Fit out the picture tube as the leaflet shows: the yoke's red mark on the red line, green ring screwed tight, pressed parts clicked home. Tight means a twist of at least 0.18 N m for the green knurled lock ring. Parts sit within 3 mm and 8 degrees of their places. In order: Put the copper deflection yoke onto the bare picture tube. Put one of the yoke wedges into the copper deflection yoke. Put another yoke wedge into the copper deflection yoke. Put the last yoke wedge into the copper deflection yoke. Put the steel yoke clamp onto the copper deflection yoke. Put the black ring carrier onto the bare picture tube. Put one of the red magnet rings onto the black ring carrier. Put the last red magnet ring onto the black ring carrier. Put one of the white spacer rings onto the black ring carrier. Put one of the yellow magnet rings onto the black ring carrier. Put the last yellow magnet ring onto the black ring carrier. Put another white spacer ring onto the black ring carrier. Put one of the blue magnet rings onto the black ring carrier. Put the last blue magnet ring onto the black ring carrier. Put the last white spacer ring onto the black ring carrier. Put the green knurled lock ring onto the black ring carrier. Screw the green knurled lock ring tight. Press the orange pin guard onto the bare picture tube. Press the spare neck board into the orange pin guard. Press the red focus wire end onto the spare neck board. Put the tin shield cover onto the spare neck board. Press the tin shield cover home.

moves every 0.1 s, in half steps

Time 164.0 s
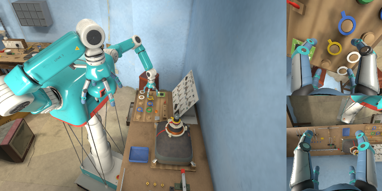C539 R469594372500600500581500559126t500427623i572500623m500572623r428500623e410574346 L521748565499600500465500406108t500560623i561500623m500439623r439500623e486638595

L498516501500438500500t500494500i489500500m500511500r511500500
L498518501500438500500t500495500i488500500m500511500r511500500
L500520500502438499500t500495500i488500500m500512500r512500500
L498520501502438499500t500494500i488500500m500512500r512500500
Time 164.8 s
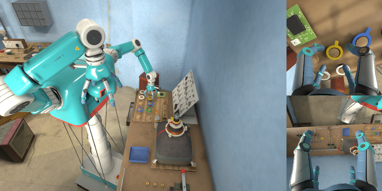C539 R469594372500600500581500559126t500427623i572500623m500572623r428500623e410574346 L521754565499600500528500404071t500544623i540500623m500459623r459500623e486645595

Lt500501500i495500500m500505500r505500500
Lt500497499i490500498m500510498r510500498
Lt500498500i498500500m500502500r502500500
Lt500492499i495500499m500506499r506500499
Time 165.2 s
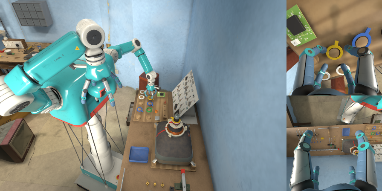C539 R469594372500600500581500559126t500427623i572500623m500572623r428500623e410574346 L521754565499600500528500404061t500541623i534500623m500466623r466500623e486645595

Lt500497501i505500501m500495501r495500501
Lt500499500
hold
hold
hold
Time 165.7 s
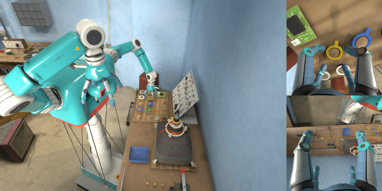C539 R469594372500600500581500559126t500427623i572500623m500572623r428500623e410574346 L521754565499600500527500404063t500538623i538500623m500462623r462500623e486645595

L498516501
L496532501
L496534501500498500500
L499526502
